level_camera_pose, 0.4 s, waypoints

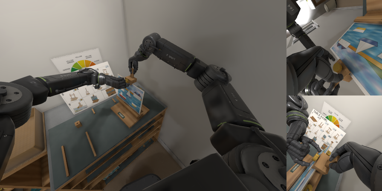R -62 307 503, -14 98 -15, -71 1 70, 4, tips 11 30 104, 19 45 105, 3 49 106, -11 41 103, -23 43 92. L -106 347 462, 68 24 69, -68 -14 72, 29, tips 13 -10 104, 12 -68 105, 5 -37 62, -8 -34 55, -18 -33 49. Base. Head -20 45. Camera 648, 0 71 70, 100 0 0
R484577376486598485429501570004t500500500i500500500m500500500r500500500l500500500 L473587365568524569432486572029t500500500i500500500m500500500r500500500l500500500 B500500500 E500500

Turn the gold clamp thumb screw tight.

R484577376486598485429501570000t503513495i498492497m501494498 L471586363561517577421502562029
